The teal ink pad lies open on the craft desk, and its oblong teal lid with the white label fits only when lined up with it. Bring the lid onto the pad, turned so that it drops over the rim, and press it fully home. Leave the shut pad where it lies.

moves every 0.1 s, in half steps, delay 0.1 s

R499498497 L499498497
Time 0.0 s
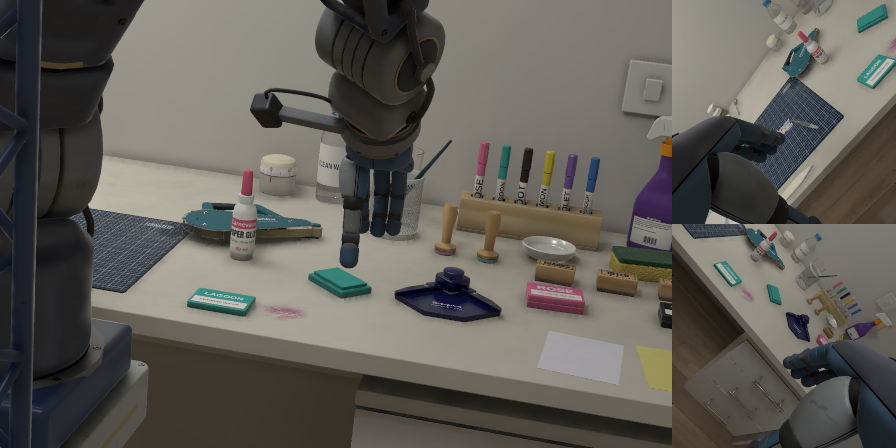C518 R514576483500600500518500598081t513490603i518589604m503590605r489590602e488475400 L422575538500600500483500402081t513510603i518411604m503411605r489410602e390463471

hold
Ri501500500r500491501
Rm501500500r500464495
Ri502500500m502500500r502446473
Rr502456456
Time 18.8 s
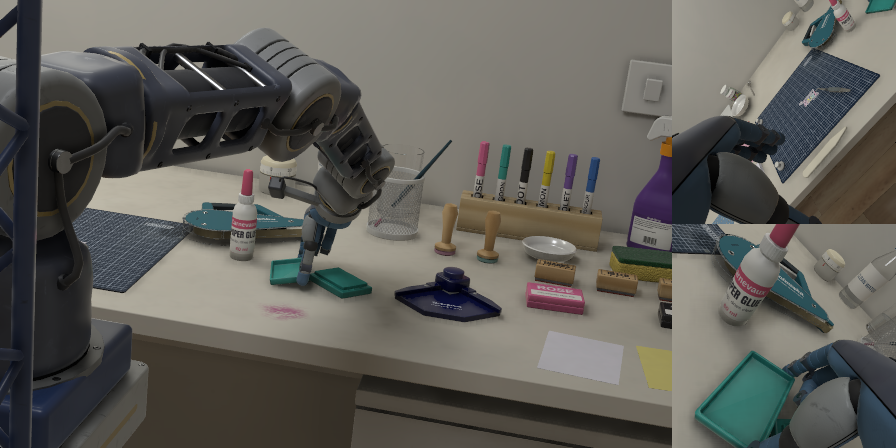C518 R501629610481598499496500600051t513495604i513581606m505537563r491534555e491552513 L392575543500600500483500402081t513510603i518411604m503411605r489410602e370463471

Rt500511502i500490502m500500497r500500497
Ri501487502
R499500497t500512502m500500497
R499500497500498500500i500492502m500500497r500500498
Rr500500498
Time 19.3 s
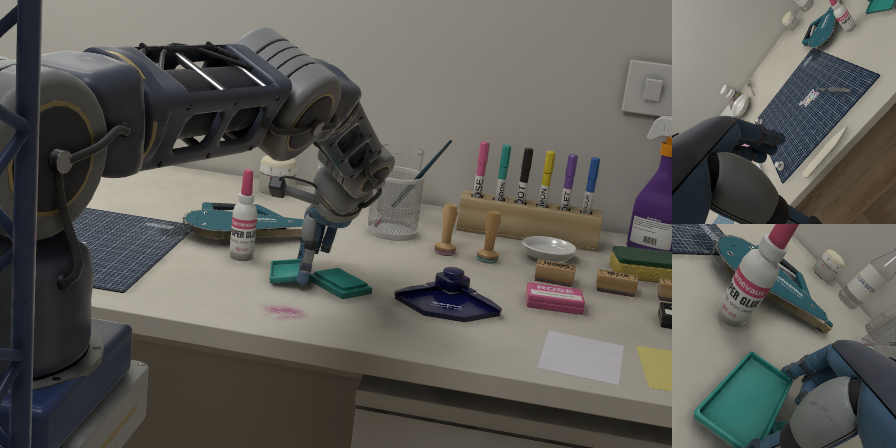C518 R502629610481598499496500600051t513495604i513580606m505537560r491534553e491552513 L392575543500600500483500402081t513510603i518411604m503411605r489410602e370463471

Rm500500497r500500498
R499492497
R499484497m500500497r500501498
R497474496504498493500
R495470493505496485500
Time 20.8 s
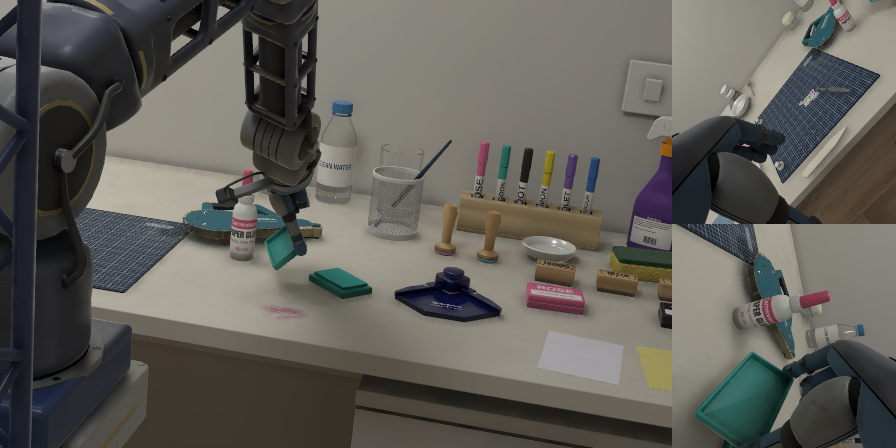C518 R497613600535591521475487596051t513496605i513581606m505538553r491536547e483514509 L392575543500600500483500402081t513510603i518411604m503411605r489410602e370463471

R484498465513490466500
R486502466513490466500
R487506469513490466500e464504513
R488510471513490466500e468512515
R488514474513490466500e468522520
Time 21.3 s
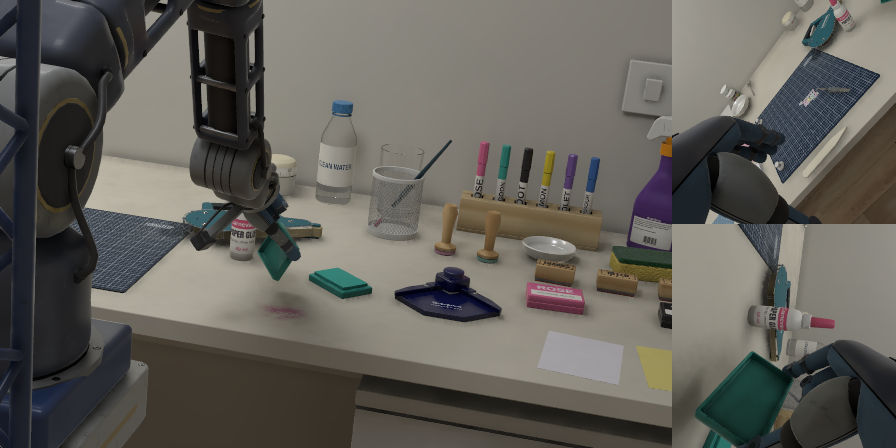C518 R494613592558574534463486592051t513496605i513581606m505538553r491536547e471510512 L392575543500600500483500402081t513510603i518411604m503411605r489410602e370463471

R489514477513490466500e467530521
R491516482513492466500e471538521 L499498497
R494518486513492466500
R496518487513490466500
R496516489513490466500
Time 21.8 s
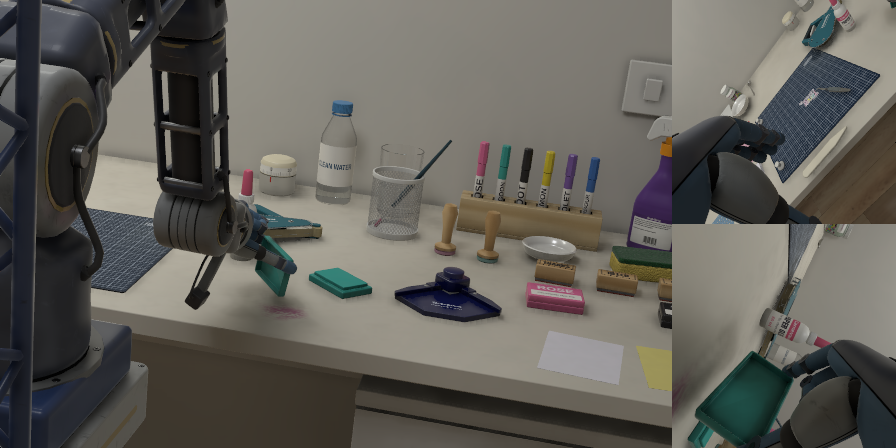C518 R492617586574547548450490586051t513496605i513581606m505538553r491536547e463519518 L392575543500600500483500402081t513510603i518411604m503411605r489410602e370463471

R497514492513490466500
R498514495513490466500
R498512495510492471500
R500508496508496479500t499511501i501490502
R499502497505498489500
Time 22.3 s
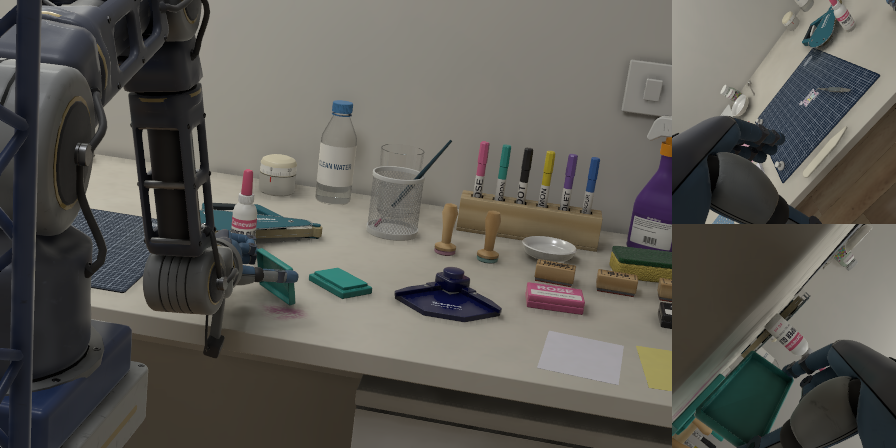C518 R491620585579516559440498580051t513496605i513581606m505538553r491536547e457532522 L392575543500600500483500402081t513510603i518411604m503411605r489410602e370463471

hold
hold
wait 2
R500498500
R502498501t501511502
hold
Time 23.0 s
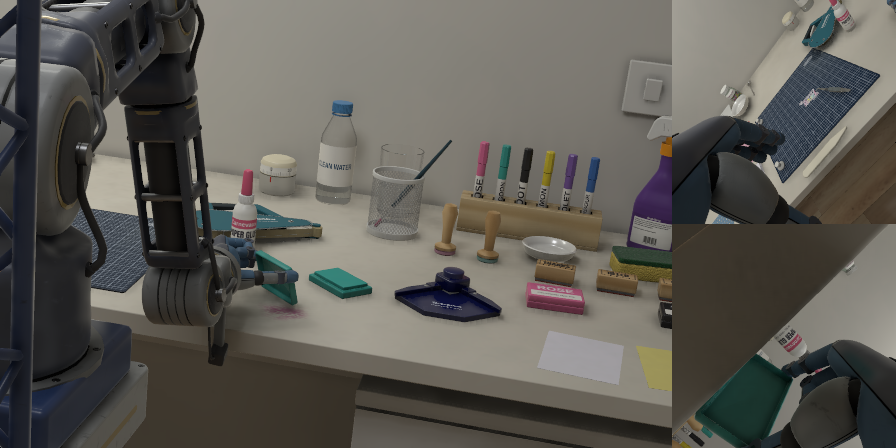C518 R491621585579509561439500579051t512496605i513581606m505538553r491536547e456535523 L392575543500600500483500402081t513510603i518411604m503411605r489410602e370463471

hold
R499500497
R496502496
R495504493
R491506491t502512501i499491501
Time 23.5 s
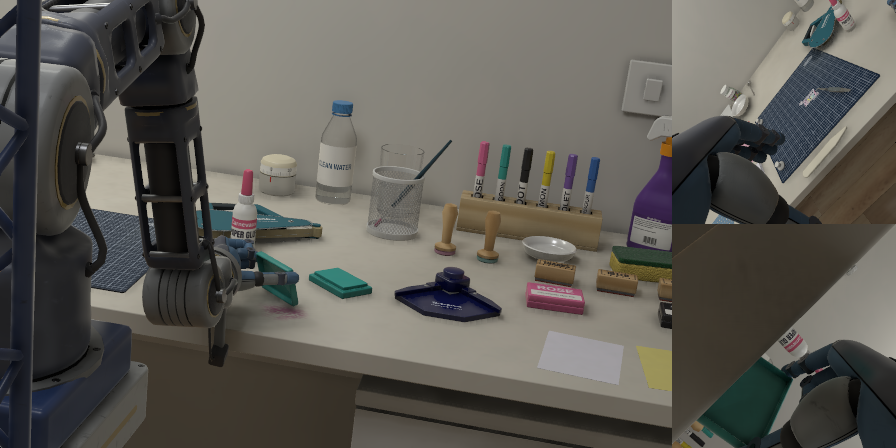C518 R491621585579509561439500579051t512496605i513581606m505538553r491536547e456535523 L392575543500600500483500402081t513510603i518411604m503411605r489410602e370463471

R487506489
R486504488497500505500
R487504487493500510500
R487502487487500516500
R486502488482500522500
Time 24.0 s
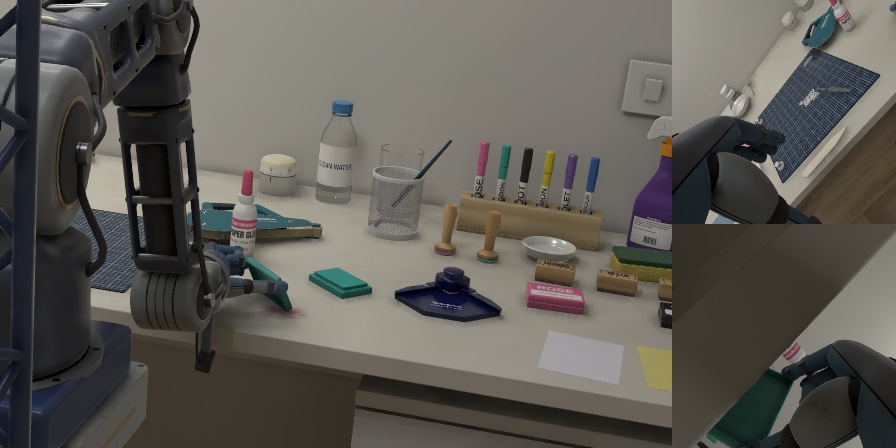C518 R488623582579513560439500579051t513495604i512580606m505538553r491536547e455535523 L392575543500600500483500402081t513510603i518411604m503411605r489410602e370463471

R487502489479500528500
R489504490479500529500t500513502i500494501
R489504490479500529500t499507501i501499500
R491504491477500529500t498496499i500512498m500499510r500498508
R494502495482500522500i500511497
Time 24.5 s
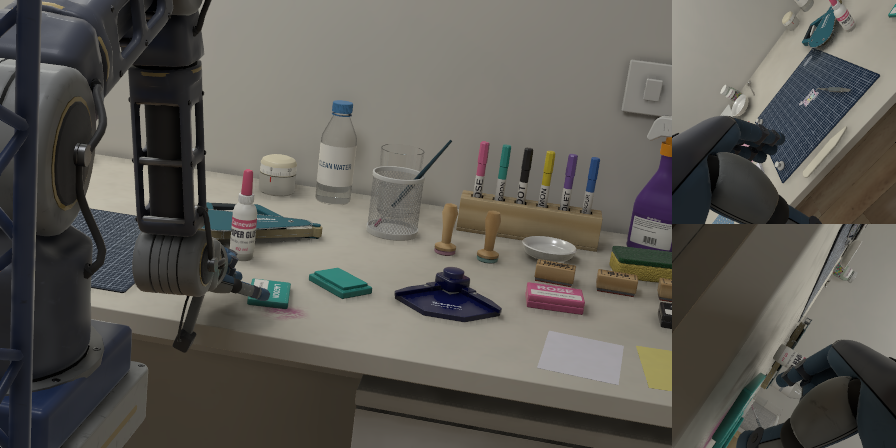C518 R484626579571544555439500579033t514508606i513569608m505538553r491536547e459523520 L392575543500600500483500402081t513510603i518411604m503411605r489410602e370463471

R497500496492500512500i499511497
Ri500505498
Ri500504498
Ri500504498
Rt500501500i500506499
Rt500506500i500501500m500500498r500500499
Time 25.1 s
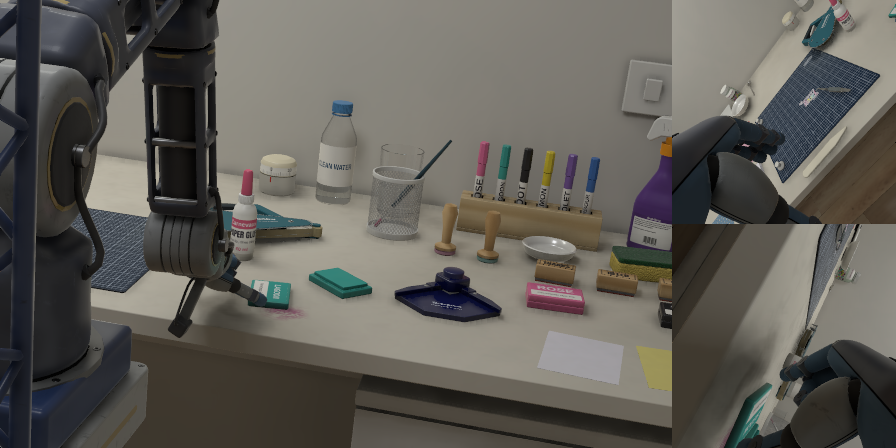C518 R483627578566555551439500579042t512502605i513577607m505537563r491534555e462520518 L392575543500600500483500402081t513510603i518411604m503411605r489410602e370463471

Rt500500499i500505499m499500500r500500501
Rt500498500i500501499
Rm500500501r500500501
Rt500498500
Ri500498499
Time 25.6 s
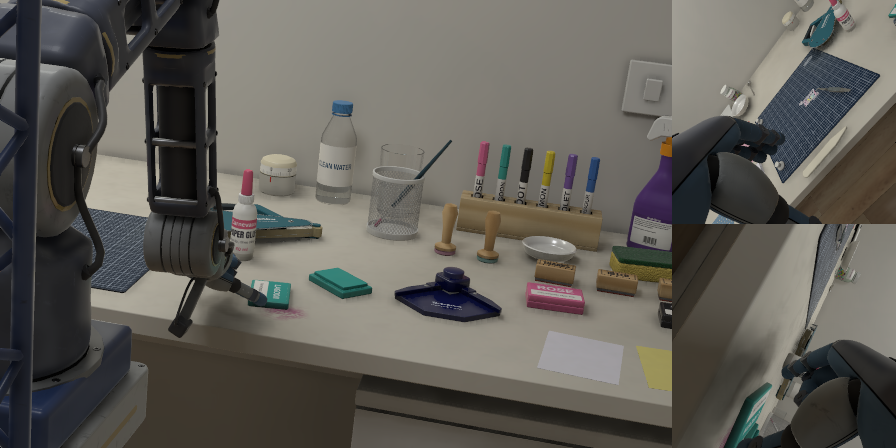C518 R483627578566555551439500579044t512502605i513580606m505537562r491534556e462520518 L392575543500600500483500402081t513510603i518411604m503411605r489410602e370463471

Ri500497500
Rt500501500i500499500
Rt500502500i500501500
Rt500499500i502504500m499500508
Rt500494500i504505500m499507525
Rt500490500i505507500m499530539
Rt500489499i505507499m501549534
Ri504505499m501545518
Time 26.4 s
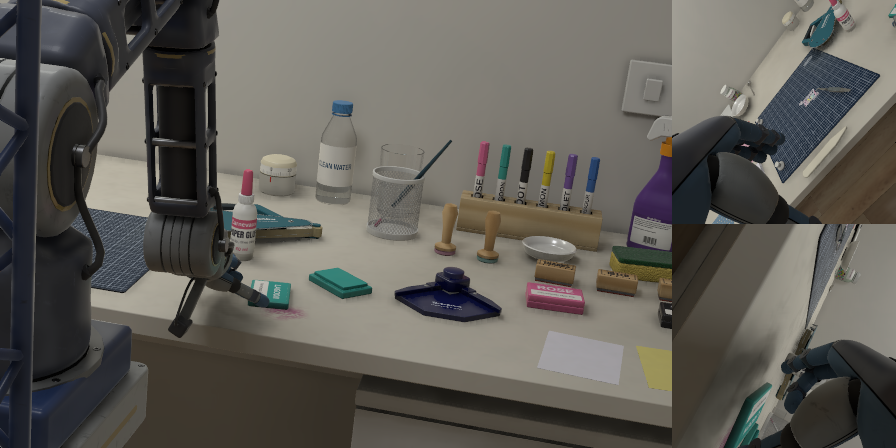C518 R483627578566555551439500579061t512495605i517585605m504551596r491534556e462520518 L392575543500600500483500402081t513510603i518411604m503411605r489410602e370463471

Rt500496499i502503499
Rm500511499
hold
R499492497501504503500t500510501i500495501m500496500
R499480497504512506500t500511501m500489500
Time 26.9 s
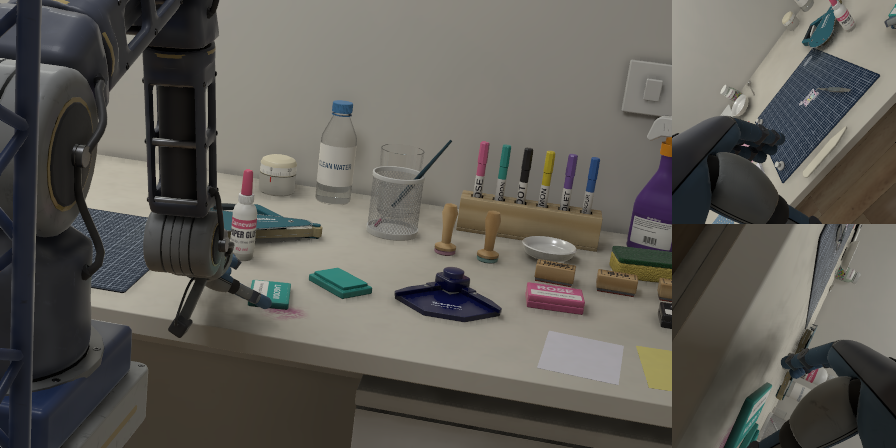C518 R483627578566555551439500579081t512490603i520588605m505589605r491534556e462520518 L392575543500600500483500402081t513510603i518411604m503411605r489410602e370463471

R500470500507524513500t500507501i500496500m500495500
R501470503510536521500t500503500i500501499m500495500
R502470505511544523500t500501500i501503498m500497500
R502470505513548524500
R505470507513548524500t500504501i500505499r500500499
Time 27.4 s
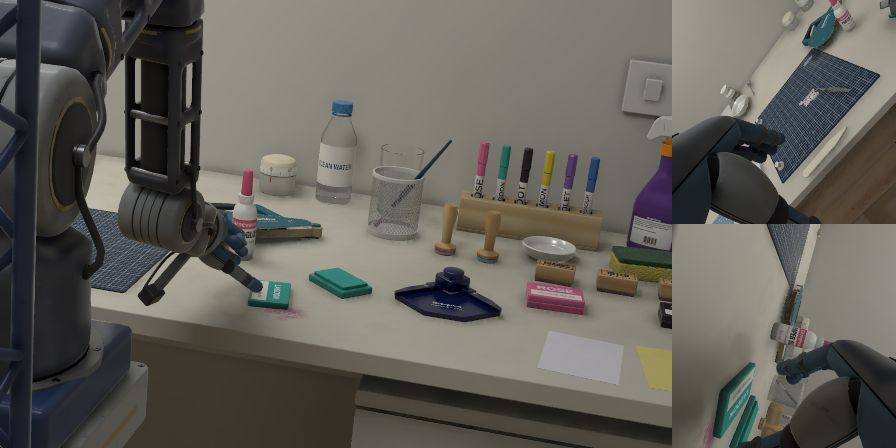C518 R484620579569562537463487592067t513500605i519579607m505580605r491534556e460514516 L392575543500600500483500402081t513510603i518411604m503411605r489410602e370463471

R509474509512546526500t500501500i500505498
R510478512512546526500i500502498
R511480514513548524500i500501499e501496498
R513484515513548524500t500499500i500501499r500500501
R515488514513546524500i501503498
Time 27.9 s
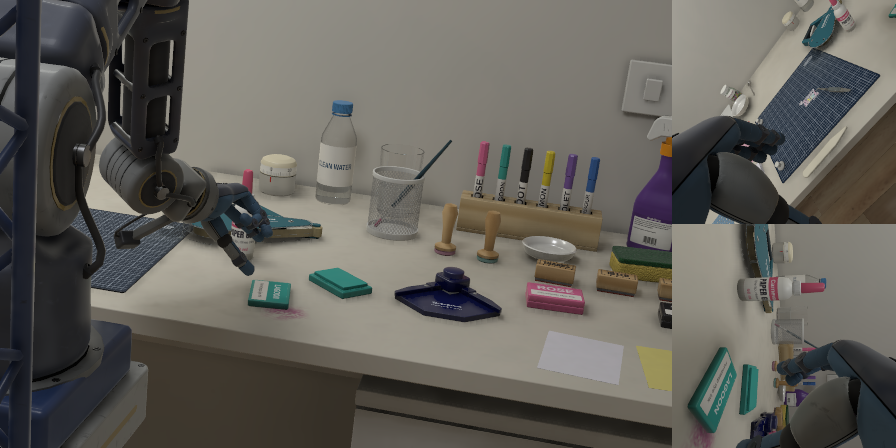C518 R486615581564576514512472595065t513501605i519580607m505578605r491534555e458511515 L392575543500600500483500402081t513510603i518411604m503411605r489410602e370463471

R513494513513546524500i501503498
R513498513513546524500t500502500i500507498m500499500
R513500513513546524500t500506500i500505499m500497500r500500499
R513502513512548526500t500511501i500502500m500495500r500500497
R513502511512548526500t500498500i500503499m500501500r500500499
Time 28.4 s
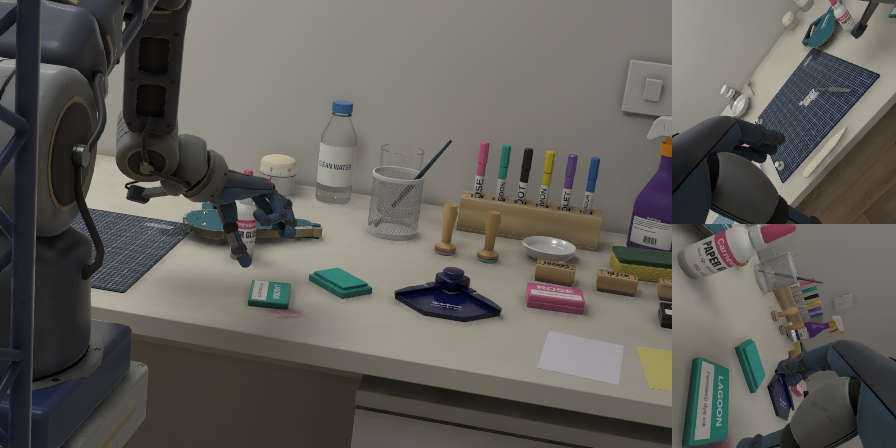C518 R489614586544590497563471572063t513504605i520582606m505576605r491534555e459514516 L392575543500600500483500402081t513510603i518411604m503411605r489410602e370463471

R512504508514546525500i500500499r500500501
R508506506513546524500i500500499
R508506506513546524500i500498499
R509506504513546524500i500496500
R508506502512546526500t500501500i501500500m500499500
